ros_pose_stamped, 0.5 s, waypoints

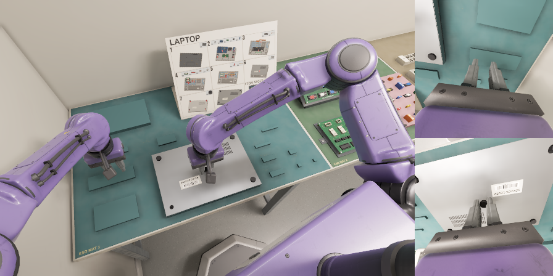R 405 6 62, 0 -2 -100, 19 98 -1, 17. L 541 250 72, 0 0 -100, 20 98 0, 26. Base. Camera 149 166 712, 46 -29 -84, -51 -86 2
right_pose: {position: {x: 0.4051, y: 0.0057, z: 0.0624}, orientation: {x: 0.095, y: 0.995, z: -0.008, w: 0.002}}
right_gripper: {position: 0.0166}
left_pose: {position: {x: 0.5410, y: 0.2499, z: 0.0719}, orientation: {x: 0.099, y: 0.995, z: 0.002, w: 0.000}}
left_gripper: {position: 0.0264}
base: {forward: 0.0000, left: 0.0000, turn_left: 0.000}

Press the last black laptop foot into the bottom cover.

right_pose: {position: {x: 0.3642, y: 0.1381, z: 0.0624}, orientation: {x: 0.096, y: 0.995, z: -0.001, w: 0.000}}
right_gripper: {position: 0.0000}
left_pose: {position: {x: 0.5409, y: 0.2498, z: 0.0719}, orientation: {x: 0.099, y: 0.995, z: 0.001, w: 0.000}}
